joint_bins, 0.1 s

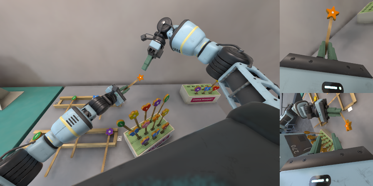R joints 101 38 -78 59 -53 100 -22, 528 -224 307, -26 61 -75, 70 -41 -58, 34. L joints 63 12 -70 80 28 -15 -11, 575 -127 160, 58 -80 -18, -71 -37 -60, 9. Torso joints 512. Base. Head -21 43. Camera 97 -30 575, 68 -26 -69, -36 -93 0

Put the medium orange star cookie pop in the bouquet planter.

127 125 128 121 127 130 123 80 126 130 130 135 126 124 129 20 128 128 128 128 128 128
